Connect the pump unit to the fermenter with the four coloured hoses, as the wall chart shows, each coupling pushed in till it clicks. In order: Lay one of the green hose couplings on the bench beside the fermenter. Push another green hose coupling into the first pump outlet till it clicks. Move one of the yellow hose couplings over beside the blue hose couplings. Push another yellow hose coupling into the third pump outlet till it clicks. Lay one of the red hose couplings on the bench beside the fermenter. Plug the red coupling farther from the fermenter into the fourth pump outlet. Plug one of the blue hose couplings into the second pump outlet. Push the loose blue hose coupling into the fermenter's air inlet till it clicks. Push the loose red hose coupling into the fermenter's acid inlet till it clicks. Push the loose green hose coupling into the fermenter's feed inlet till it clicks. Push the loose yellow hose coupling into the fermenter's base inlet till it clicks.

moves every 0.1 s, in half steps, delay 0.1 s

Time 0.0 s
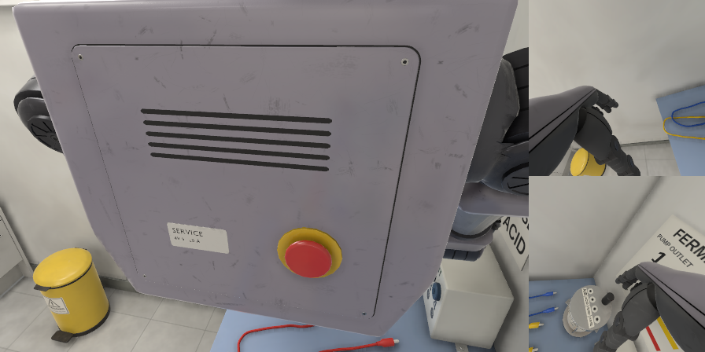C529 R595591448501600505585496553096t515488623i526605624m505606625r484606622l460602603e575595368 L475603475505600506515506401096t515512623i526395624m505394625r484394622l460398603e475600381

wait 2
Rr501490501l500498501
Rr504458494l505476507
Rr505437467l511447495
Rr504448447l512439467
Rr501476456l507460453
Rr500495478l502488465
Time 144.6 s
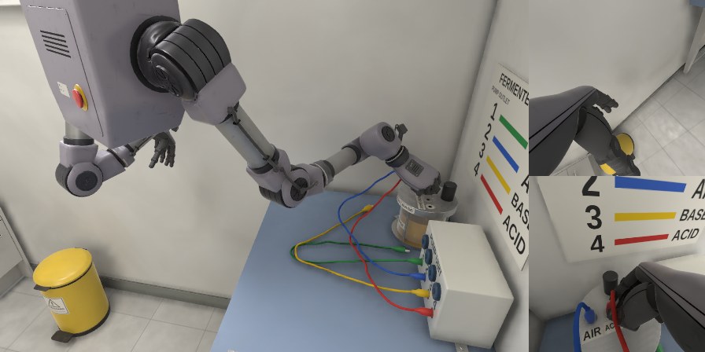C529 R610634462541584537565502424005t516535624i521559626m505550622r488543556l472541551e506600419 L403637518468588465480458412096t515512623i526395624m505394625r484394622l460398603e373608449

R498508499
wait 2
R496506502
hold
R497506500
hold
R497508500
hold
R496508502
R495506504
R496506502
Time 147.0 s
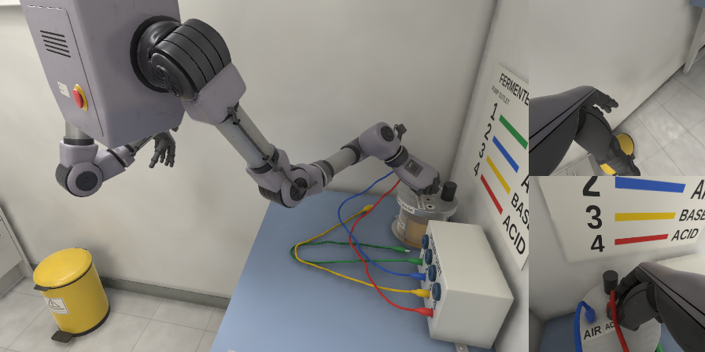C529 R610634462541584536565501424004t516536624i522560626m505550622r488543556l472541551e506600419 L404637518468588465480458412096t515512623i526395624m505394625r484394622l460398603e373608449

R498506503
hold
R497508500
hold
R499510502
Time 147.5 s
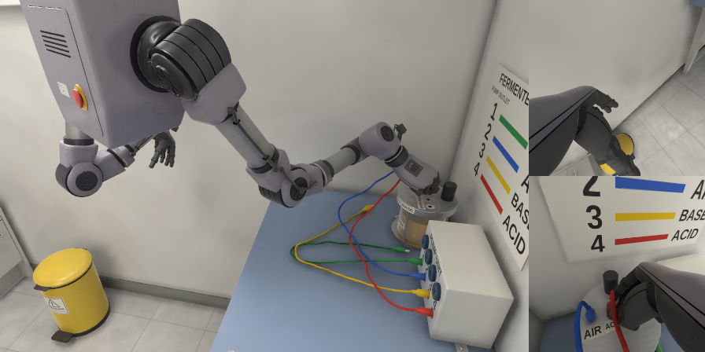C529 R610634463541584536565501424004t516536624i522560626m505550622r488543556l472541551e506600419 L404637518468588465480458412096t515512623i526395624m505394625r484394622l460398603e373608449

R498508503
R499506504
hold
R497508500
hold
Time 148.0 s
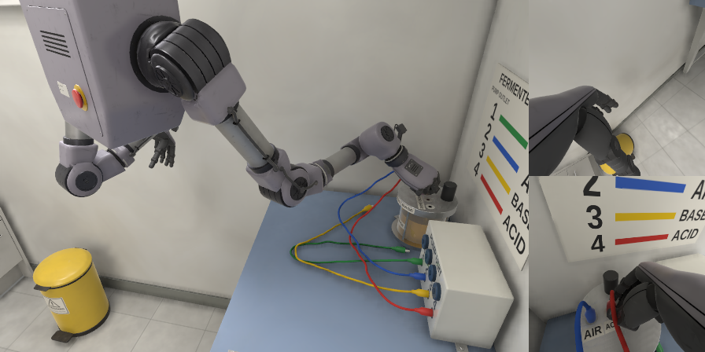C529 R610634463541584536565501424004t516536624i522560626m505550622r488543556l472541551e506600419 L403637518468588465480458412096t515512623i526395624m505394625r484394622l460398603e373608449

hold
hold
R500506503
R501504506
R502504507
R506502509
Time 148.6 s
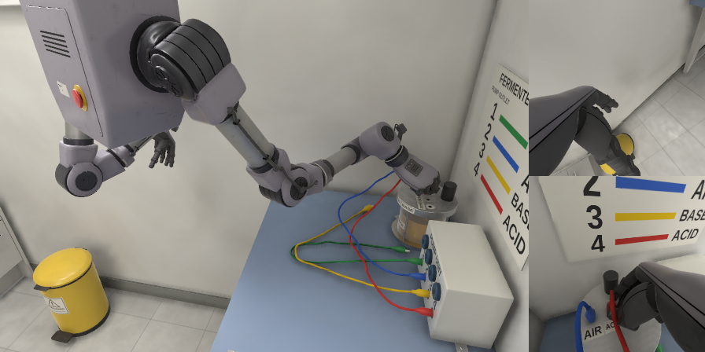C529 R610634463541584536565501424004t516535624i522560626m505550622r488543556l472541551e506600420 L403637518468588465480458412096t515512623i526395624m505394625r484394622l460398603e373608449

R500502503
R497504500
hold
R499506502
hold
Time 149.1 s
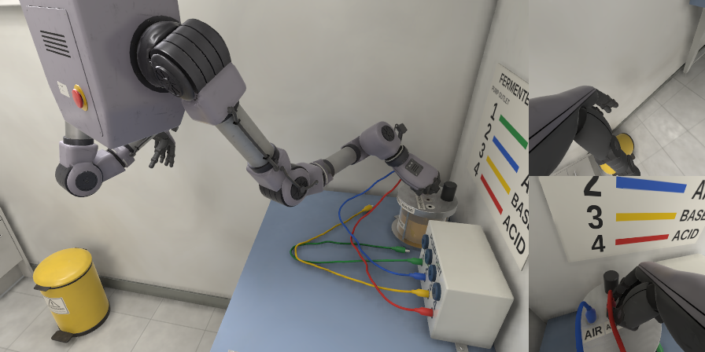C529 R610634463541584536565501424004t517535624i522560626m505550622r488543556l472541551e506600420 L403637518468588465480458412096t515512623i526395624m505394625r484394622l460398603e373608449

hold
R499496502
R497490500
R494476495i499483494m500499500
R490466490
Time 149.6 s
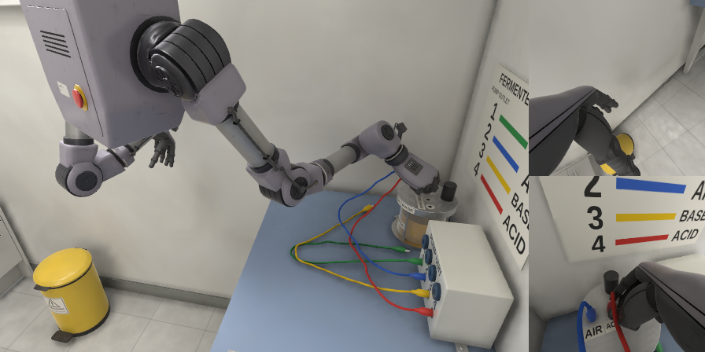C529 R610633463540584536565502424001t514537624i522560626m505546620r488543556l472541551e506600420 L403637518468588465480458412096t515512623i526395624m505394625r484394622l460398603e373608449

R494476491
R497494498t503513496i499486496m500502502
R499498502t503508498i499488497m500504503r500501500
Rt503510497i499487496m500503502
Rt503513496i499485496m500501501
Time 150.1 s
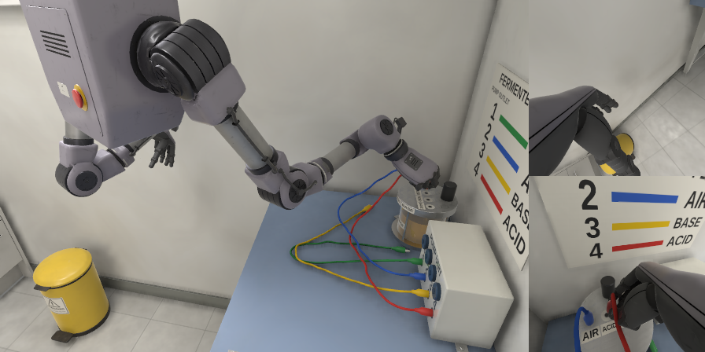C529 R608628462541584536565502424002t514536624i522561627m505548622r488543555l472541551e506601418 L403637518468588465480458412096t515512623i526395624m505394625r484394622l460398603e373608449

Rt503516495i499484495m500499500
Rt503518493i499483494
Rt504521492i498482493m500497499
Rt504522492i498481493
hold
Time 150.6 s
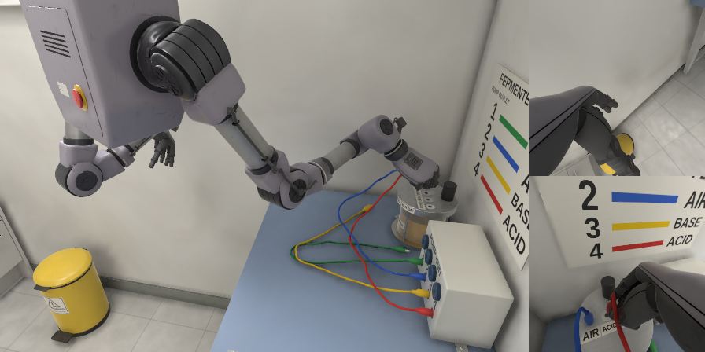C529 R608628462541584536565502424001t513537624i522560627m505546622r488543556l472541551e506601418 L403637518468588465480458412096t515512623i526395624m505394625r484394622l460398603e373608449

R500498500500500503500
R503492500500500510500
R507484500499498519500
R506480502498498526500
R505484504500498524500
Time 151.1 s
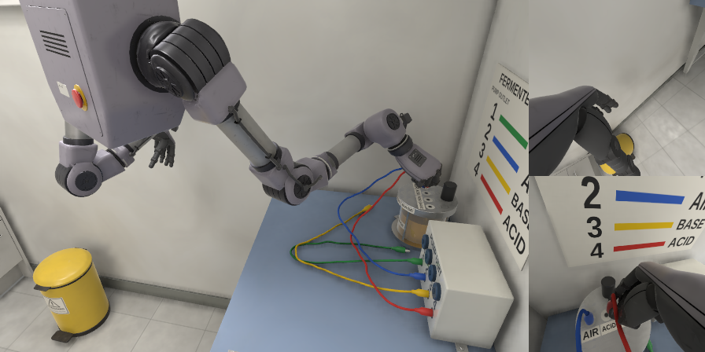C529 R609626462532588536565508424001t513538624i522561627m505546622r488543556l472541551e508599419 L403637518468588465480458412096t515512623i526395624m505394625r484394622l460398603e373608449

R508500506498498516500
R511518508498500506500
R509522509t504515495i499483495m500499500
R504520505
R502516501
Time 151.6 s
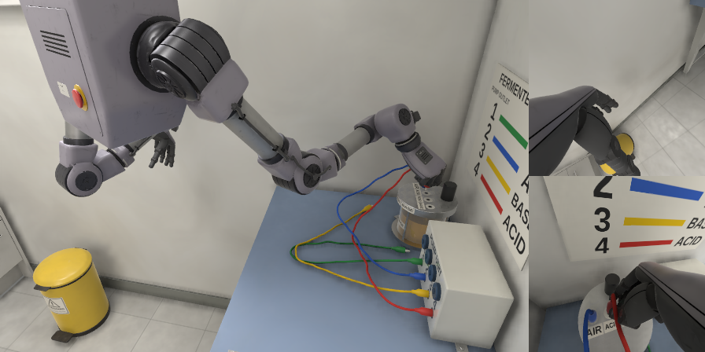C529 R611629463523591536564513424001t513537624i522561628m505546622r488543556l472541551e514594423 L403637518468588465480458412096t515512623i526395624m505394625r484394622l460398603e373608449

R500514497
R498510499
R500506500
R500506500
R497506500t504517494
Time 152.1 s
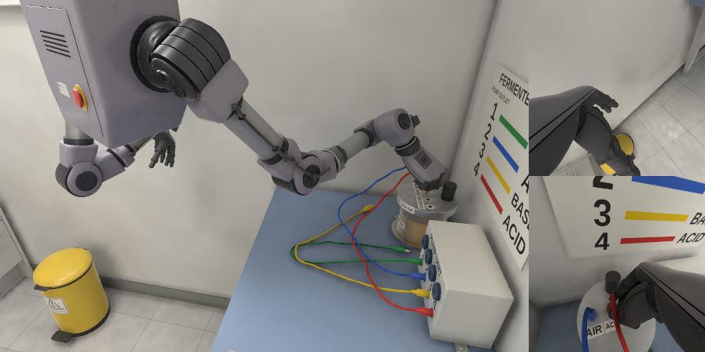C529 R611631463524590536564513424001t513537624i522560628m505546622r488543556l472541551e513595423 L404637518468588465480458412096t515512623i526395624m505394625r484394622l460398603e373608449

R497506500t504519493i498482494m500498499
Rt504521492i498481493
Rt504522491i498480492m500497498
hold
R497506500i498480493
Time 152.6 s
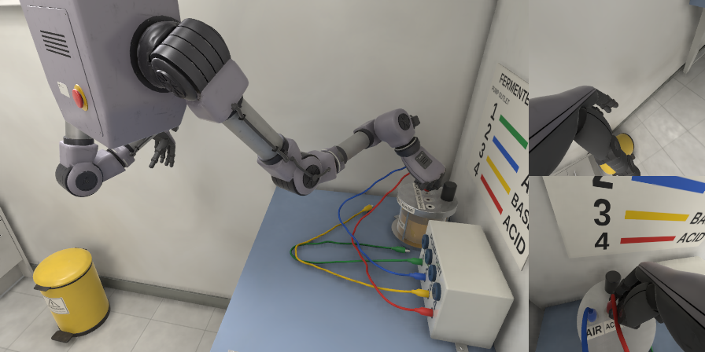C529 R611631463524590536564513424001t513537624i522560627m505546622r488543556l472541551e513595423 L404637518468588465480458412096t515512623i526395624m505394625r484394622l460398603e373608449

hold
R497508500
hold
hold
R496504499
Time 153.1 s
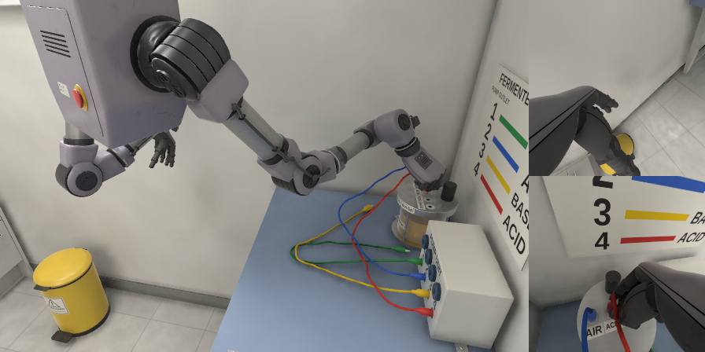C529 R611631463524590536564513424001t513538624i522560628m505546622r488543556l472541551e513595423 L404637518468588465480458412096t515512623i526395624m505394625r484394622l460398603e373608449

hold
R496504502
R498502503
R498504503
R498506503
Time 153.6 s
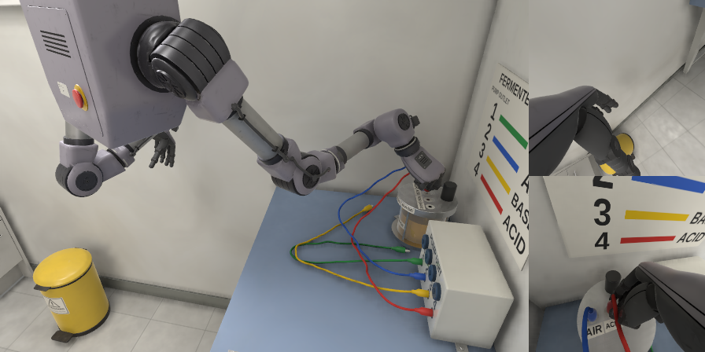C529 R611631463524590536564513424001t513538624i522561628m505546622r488543556l472541551e513595423 L404637518468588465480458412096t515512623i526395624m505394625r484394622l460398603e373608449

R497508500
R497508500
R499506502
R499504502
R498504499
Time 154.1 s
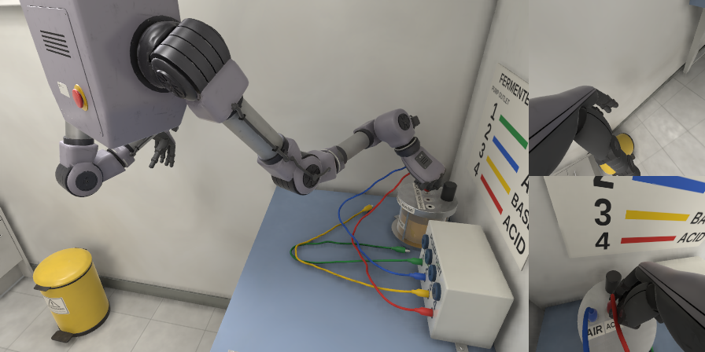C529 R611631463524590536564513424001t513538624i522561628m505546621r488543556l472541551e513595423 L404637518468588465480458412096t515512623i526395624m505394625r484394622l460398603e373608449

hold
R498502496
hold
R500506497
R500506500t504520493i498481493m500498499
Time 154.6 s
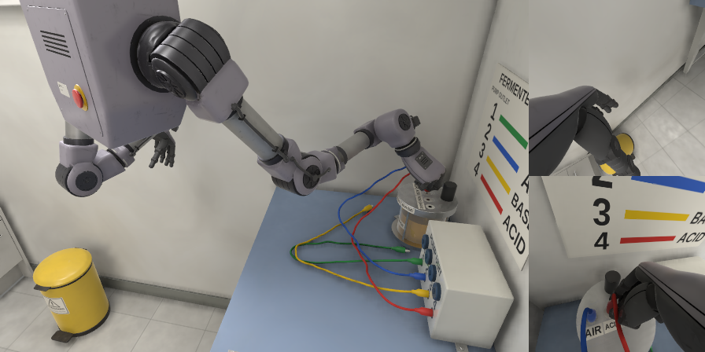C529 R611631463524590536564513424001t512538624i522561628m505546622r488543556l472541551e514595422 L403637518468588465480458412096t515512623i526395624m505394625r484394622l460398603e373608449

R499508502t505522492i498480493m500497499
R497508500
R498508499
R498510499
hold
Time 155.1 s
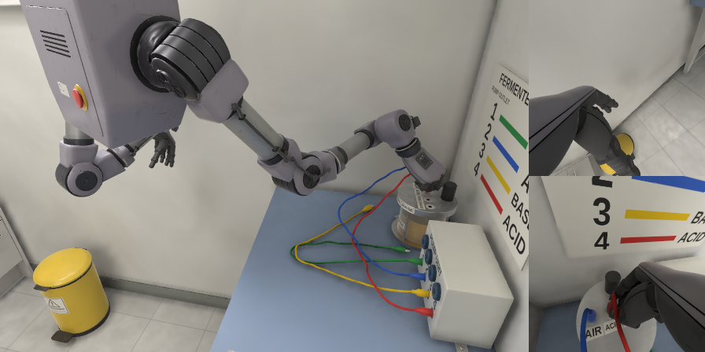C529 R611632463524590536564513424000t513538624i522560628m505546622r488543556l472541551e514595422 L404637518468588465480458412096t515512623i526395624m505394625r484394622l460398603e373608449

hold
R496510499
R496512499500500503500
hold
R498510499500500503500
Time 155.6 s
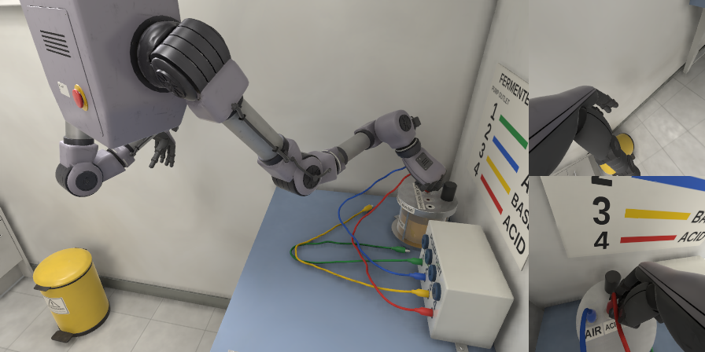C529 R611632463523590536564514425000t513538624i522561628m505546622r488543556l472541551e514595422 L404637518468588465480458412096t515512623i526395624m505394625r484394622l460398603e373608449

R497508500
R494506501
hold
R498504503
R499504504
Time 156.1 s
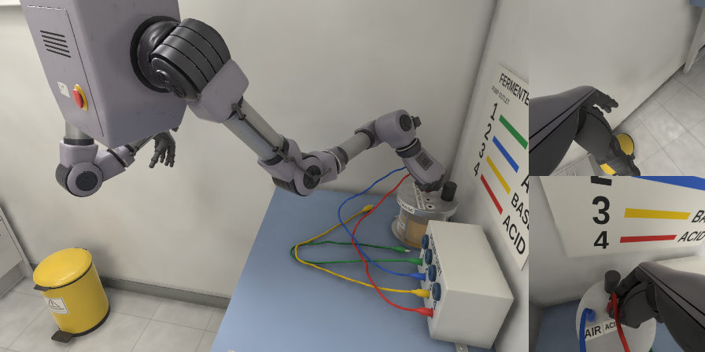C529 R611632463523590536564514425000t513538624i522561628m505546622r488543556l472541551e514595422 L404637518468588465480458412096t515512623i526395624m505394625r484394622l460398603e373608449

R500504503
R500502500
hold
R500502497
R501500496
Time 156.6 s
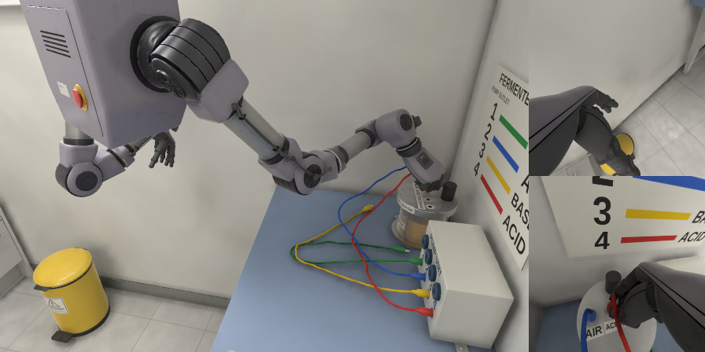C529 R611632463523590536564514425001t513538624i522561628m505546622r488543556l472541551e514595422 L403637518468588465480458412096t515512623i526395624m505394625r484394622l460398603e373608449

R500504497
R501506498
hold
R500506500
R498504499
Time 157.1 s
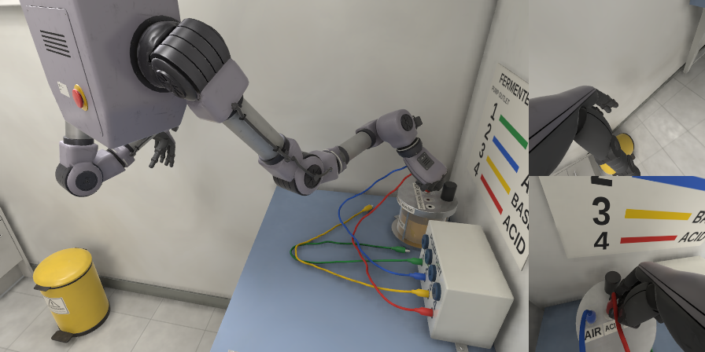C529 R612632463523590537564515425000t513538624i522561628m505546622r488543556l472541551e514595422 L403637518468588465480458412096t515512623i526395624m505394625r484394622l460398603e373608449

R494504498
hold
R497500500
R498500503
R498502503
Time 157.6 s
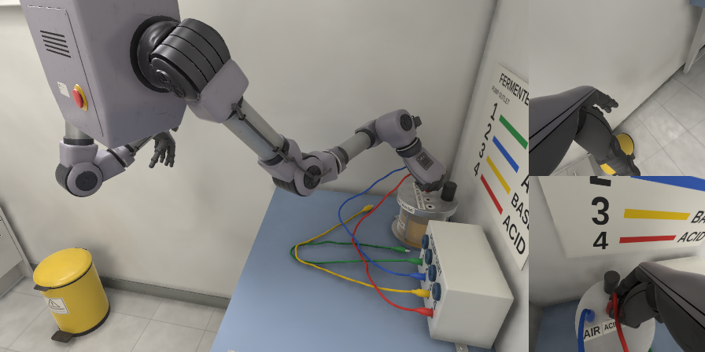C529 R611631462523590536564515425001t513538624i522561628m505546622r488543556l472541551e514595422 L403637518468588465480458412096t515512623i526395624m505394625r484394622l460398603e373608449

R498500503t504521492
R496500505t505523491i498479492m500496498
R499504504
R499506502t505521492i498480493m500497498
R498508499t505523491i498479493m500497498
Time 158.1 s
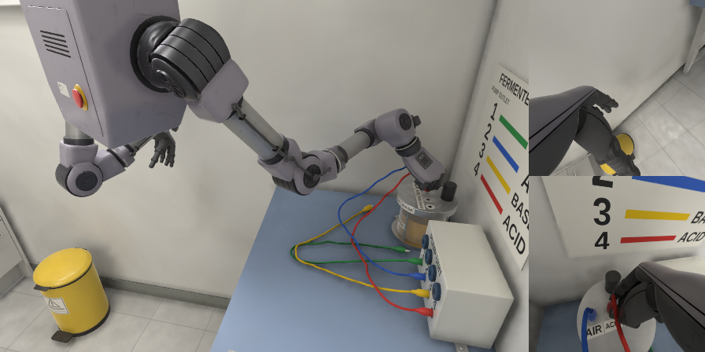C529 R611631463523590536564514425000t513537624i522560628m505545622r488543556l472541551e514595422 L404637518468588465480458412096t515512623i526395624m505394625r484394622l460398603e373608449

hold
R497506500
R498502503m500496498
R498504503
R500504503
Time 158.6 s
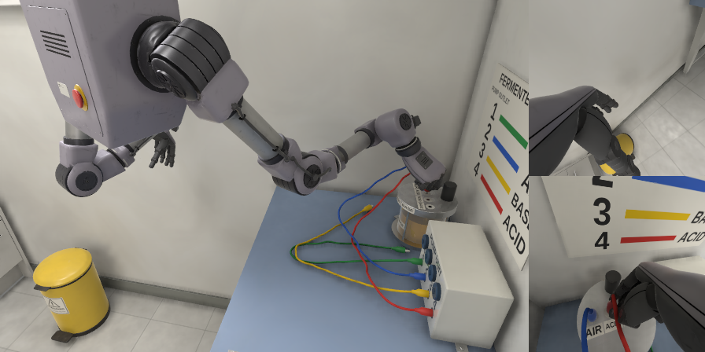C529 R611631463523590536564514425000t513538624i522560628m505546622r488543556l472541551e514595422 L404637518468588465480458412096t515512623i526395624m505394625r484394622l460398603e373608449

R503502502
R500502503
R500500500
R501500498
R504504498t504520493i498480493m500498499
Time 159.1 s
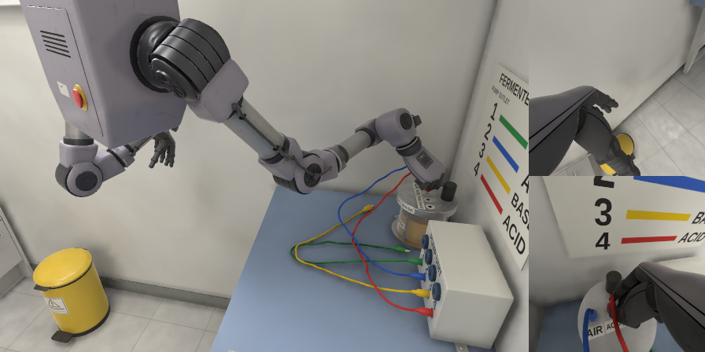C529 R611631463522590536564514425000t513538624i522560628m505545622r488543556l472541551e514594423 L403637518468588465480458412096t515512623i526395624m505394625r484394622l460398603e373608449

R503506500t504517494i498482494m500499500
Rt504518494
Rt504520492i498481493m500498499
Rt504523492i498479493m500497499
R500502497t504524491
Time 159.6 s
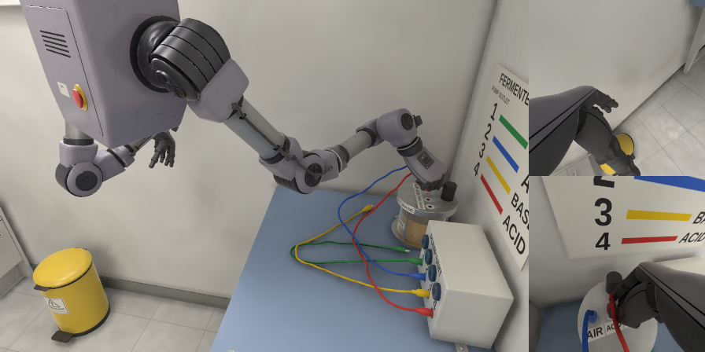C529 R612631463522590536564515425000t513537624i522560628m505545622r488543556l472541551e515594423 L403637518468588465480458412096t515512623i526395624m505394625r484394622l460398603e373608449

R501504496
R501502496i498479492m500497498
R501500496
hold
R501500496
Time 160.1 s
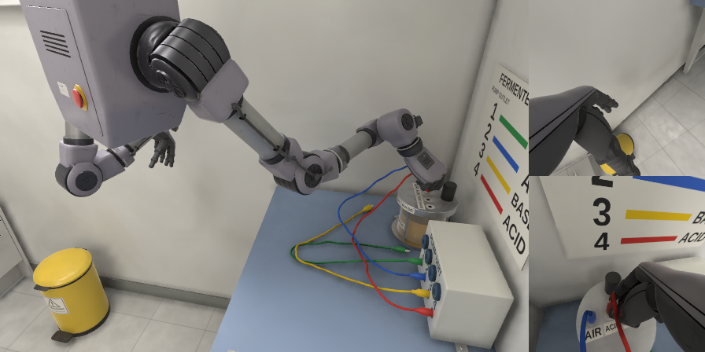C529 R612631463522590537564515425000t512537625i522560628m505545622r488543556l472541551e515594422 L403637518468588465480458412096t515512623i526395624m505394625r484394622l460398603e373608449

R499498494
R500502497
R501504498
R500506500t505522492i498480493
R500506500500500500500t505524491i498478493m500496498
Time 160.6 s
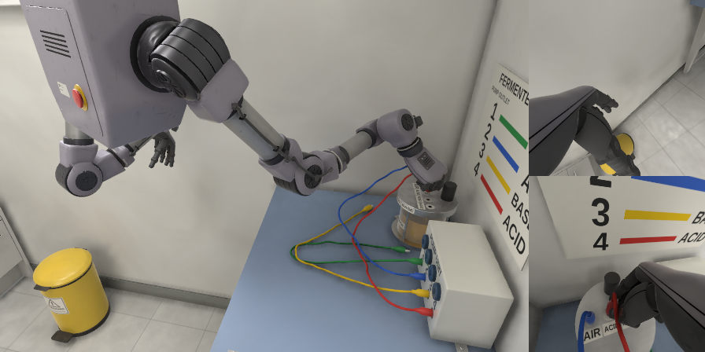C529 R612631462522590537564515425000t512537625i522560628m505545622r488543556l472541551e514595422 L403637518468588465480458412096t515512623i526395624m505394625r484394622l460398603e373608449

hold
R498504499
R495502496m500496498
R496504499
R497502500
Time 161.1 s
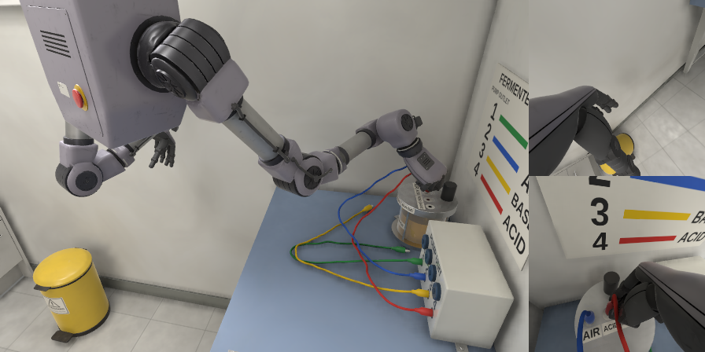C529 R611631462522590537564515425000t512536625i521559628m505545622r488543556l472541551e514595421 L403637518468588465480458412096t515512623i526395624m505394625r484394622l460398603e373608449

R496500502
R496502502
R497506500t504520493i499482494m500499499
Rt505521493m500498499
R497508500t505523492i498481494m500497499
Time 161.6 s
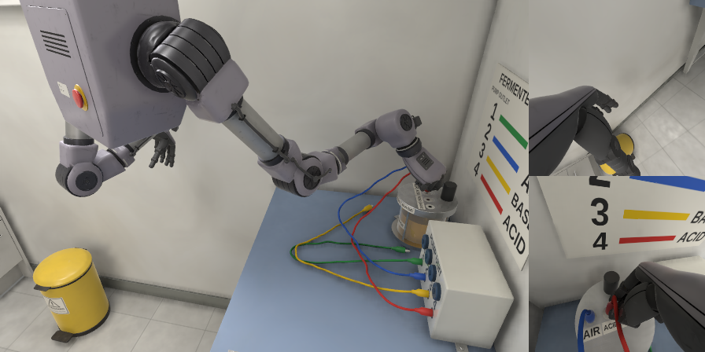C529 R611631462523590537564515425001t512536625i521558628m505544622r488543556l472541551e514595421 L404637518468588465480458412096t515512623i526395624m505394625r484394622l460398603e373608449

Rt505526490i498481493m500497498
R496506502t506528490i498480493m500496498
R495504504
R496504502
R498506499
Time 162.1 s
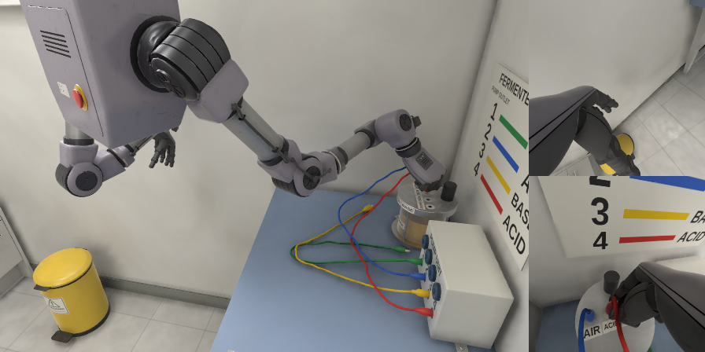C529 R611631462523590537564514425000t512536625i521559628m505544622r488543556l472541551e514595422 L404637518468588465480458412096t515512623i526395624m505394625r484394622l460398603e373608449

R498508499
hold
R497510500
hold
R495506504
hold
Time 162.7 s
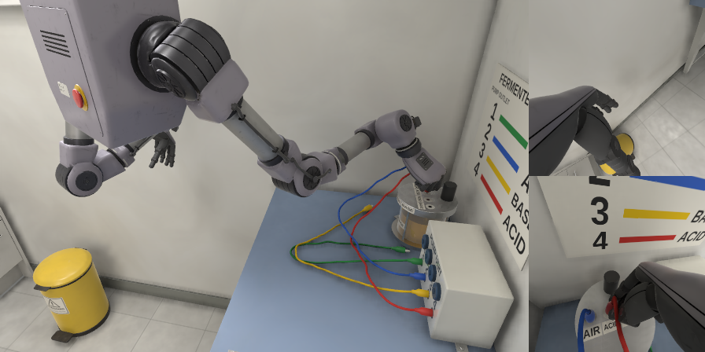C529 R611632462523590537564514425000t512536625i521558628m505544622r488543556l472541551e514595421 L404637518468588465480458412096t515512623i526395624m505394625r484394622l460398603e373608449

R497506500
R497508500
hold
R497510500
R496510502
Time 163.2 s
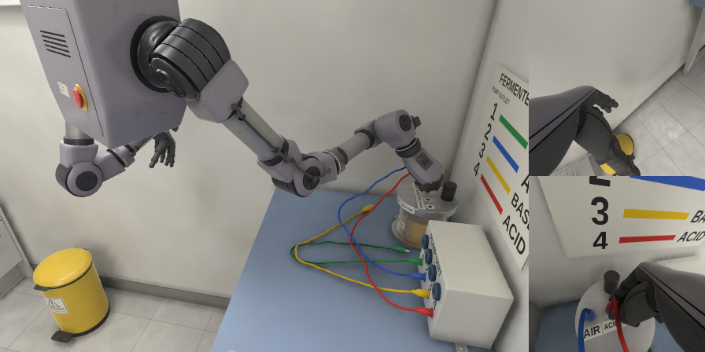C529 R611632462523590537564514425000t512536625i521558628m505544622r488543556l472541551e513595422 L404637518468588465480458412096t515512623i526395624m505394625r484394622l460398603e373608449

R495506506
R495506504
R496508502
hold
R497510500
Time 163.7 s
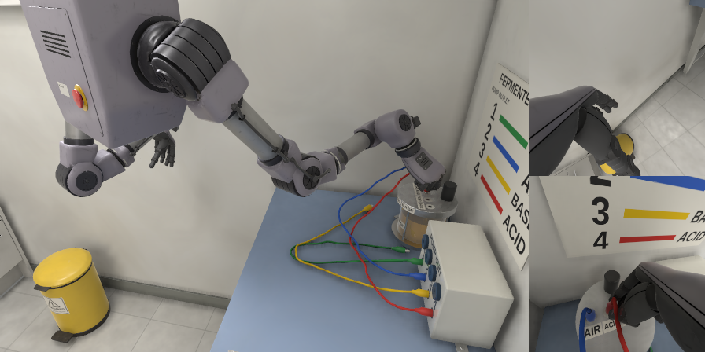C529 R611632463523590537564514425000t512536625i521558628m505544622r488543556l472541551e513595422 L404637518468588465480458412096t515512623i526395624m505394625r484394622l460398603e373608449

hold
R495508504
R496506505
R498506503
hold
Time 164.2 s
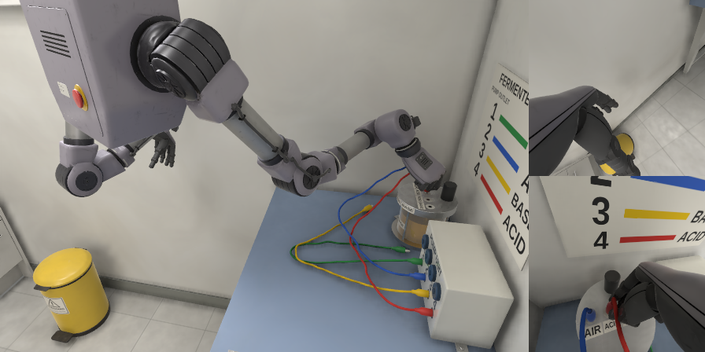C529 R611632463523590536564514425000t512536625i521558628m505544622r488543556l472541551e513595422 L404637518468588465480458412096t515512623i526395624m505394625r484394622l460398603e373608449

R496508502
R496510502
hold
R498508506
R498506503
R496506502
R496508499
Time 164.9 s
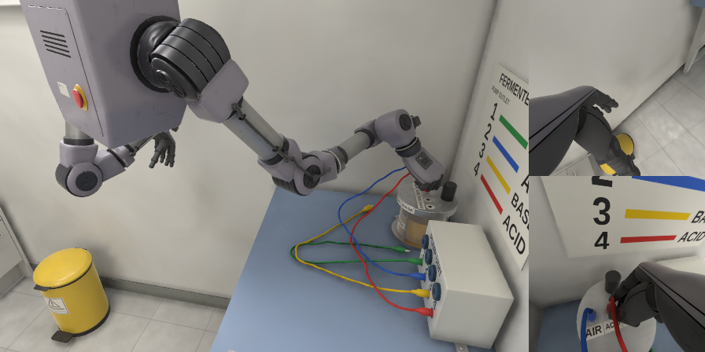C529 R611632463523590536564514425000t512536625i521558628m505544622r488543556l472541551e514595422 L404637518468588465480458412096t515512623i526395624m505394625r484394622l460398603e373608449

hold
R496510502
R498508503
R498506506
R498506503
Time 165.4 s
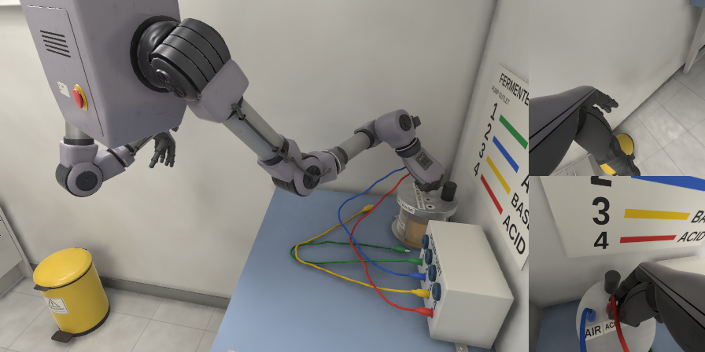C529 R611632463523590537564514425000t512536625i521558628m505544622r488543556l472541551e514595422 L404637518468588465480458412096t515512623i526395624m505394625r484394622l460398603e373608449

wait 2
R496508502
R496510502
R498508503
R502506504
R502506507
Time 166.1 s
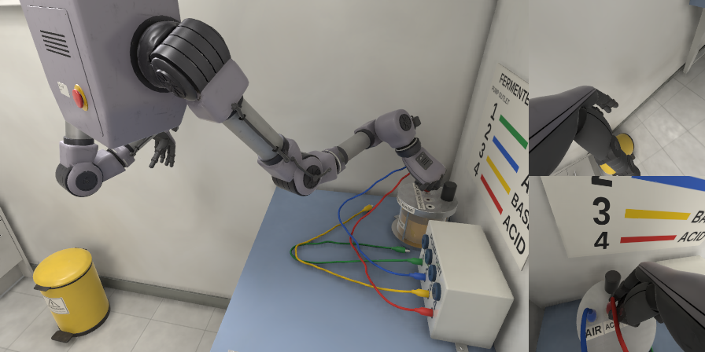C529 R611632463523590537564514425000t512536625i521558628m505544622r488543556l472541551e514595422 L404637518468588465480458412096t515512623i526395624m505394625r484394622l460398603e373608449

R501504506
R503502502
hold
R504502501
R504500498
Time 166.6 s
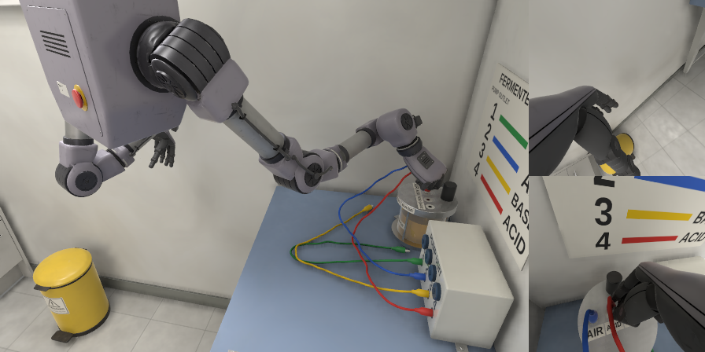C529 R612631463522590536564515425000t512536625i521558628m505544622r488543556l472541551e515594423 L403637518468588465480458412096t515512623i526395624m505394625r484394622l460398603e373608449

hold
R504500498
R504500498
R504502495
R503504500
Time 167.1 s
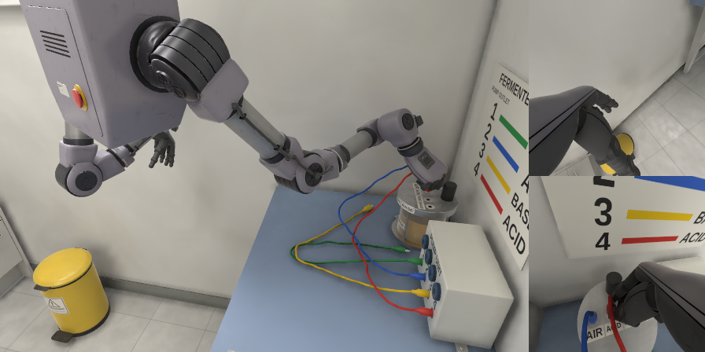C529 R612631463522590537564515425000t512536625i521558628m505543622r488543556l472541551e515594423 L403637518468588465480458412096t515512623i526395624m505394625r484394622l460398603e373608449

R500504503
hold
R500506500
R500508500
hold
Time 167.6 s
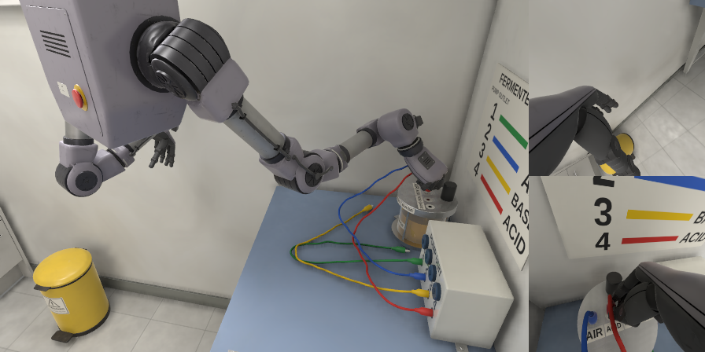C529 R612631463522590537564515425000t513536625i521558628m505543622r488543556l472541551e515594423 L403637518468588465480458412096t515512623i526395624m505394625r484394622l460398603e373608449

R500504497
Rt504527489
R500506497
hold
R498508499
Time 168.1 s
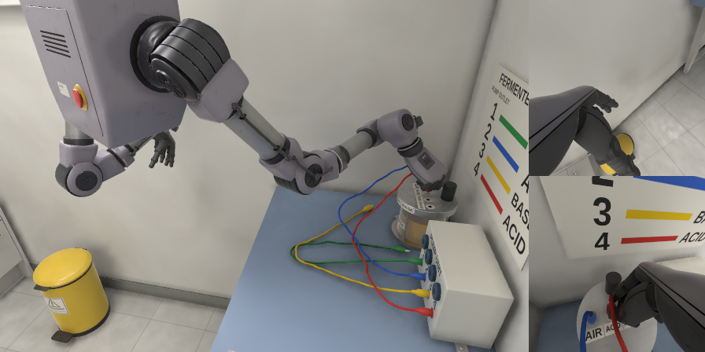C529 R612632463522590537564515425000t512536625i521558628m505543622r488543556l472541551e515594422 L403637518468588465480458412096t515512623i526395624m505394625r484394622l460398603e373608449

hold
R500506497
R499504494
hold
R498502496
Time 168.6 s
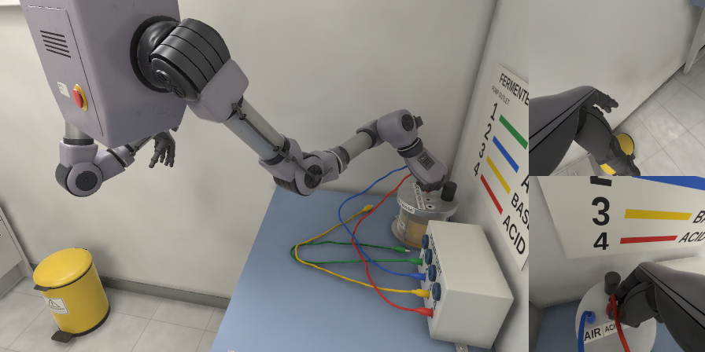C529 R612632462522590537564515425000t512536625i521558628m505544622r488543556l472541551e514595422 L403637518468588465480458412096t515512623i526395624m505394625r484394622l460398603e373608449

R498500496
hold
R501500498
R501498498
hold
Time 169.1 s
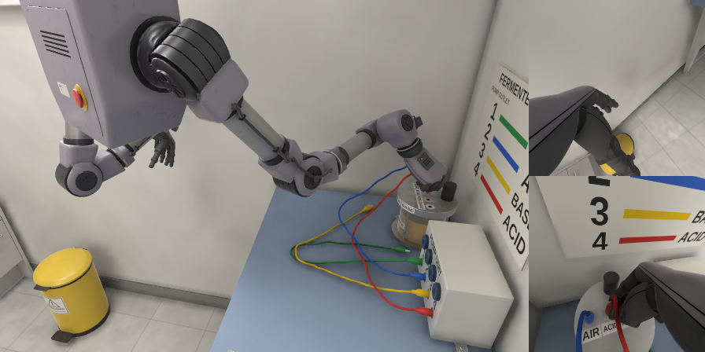C529 R611631462522590537564515425000t512536625i521558628m505544622r488543556l472541551e514595421 L403637518468588465480458412096t515512623i526395624m505394625r484394622l460398603e373608449

hold
hold
R500496500
R500492500
R500492503498500499500t505524491i498480493m500497498
R501496508497500498500t505521493i498482494m500499499
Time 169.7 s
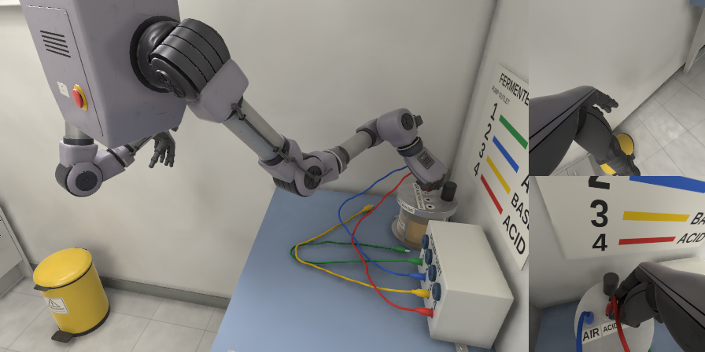C529 R611630462522590537564515425000t512536625i521558628m505544622r488543556l472541551e514595421 L403637518468588465480458412096t515512623i526395624m505394625r484394622l460398603e373608449

R500504507
R499508504
R498508499
R500506500
R500508500
